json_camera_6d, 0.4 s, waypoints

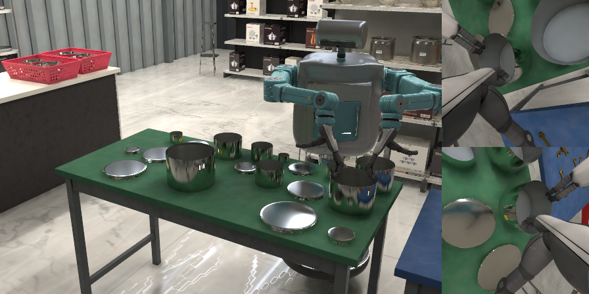R 331 56 1663, -62 78 8, 76 63 -16, 96, tips 15 -37 106, 21 129 107, 4 130 109. L 601 74 1613, 51 85 -12, 84 -52 -13, 96, tips 15 37 106, 22 -129 107, 4 -130 108. Base. Camera 803, -1 -93 -36
{"right": {"position": [0.331, 0.056, 1.663], "rotation": [0.178, 0.036, 0.983, 0.763, 0.626, -0.161], "gripper": 0.096, "thumb": [0.015, -0.037, 0.106], "index": [0.021, 0.129, 0.107], "middle": [0.004, 0.130, 0.109]}, "left": {"position": [0.601, 0.074, 1.613], "rotation": [0.178, 0.038, 0.983, 0.843, -0.521, -0.132], "gripper": 0.096, "thumb": [0.015, 0.037, 0.106], "index": [0.022, -0.129, 0.107], "middle": [0.004, -0.130, 0.108]}, "base": [0.000, 0.000, 0.000]}

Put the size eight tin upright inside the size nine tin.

{"right": {"position": [0.325, 0.084, 1.676], "rotation": [0.183, 0.039, 0.982, 0.762, 0.625, -0.167], "gripper": 0.096, "thumb": [0.015, -0.037, 0.106], "index": [0.021, 0.128, 0.108], "middle": [0.004, 0.130, 0.109]}, "left": {"position": [0.609, 0.105, 1.623], "rotation": [0.180, 0.036, 0.983, 0.844, -0.519, -0.136], "gripper": 0.096, "thumb": [0.015, 0.037, 0.106], "index": [0.022, -0.129, 0.107], "middle": [0.004, -0.129, 0.108]}, "base": [0.000, 0.000, 0.000]}
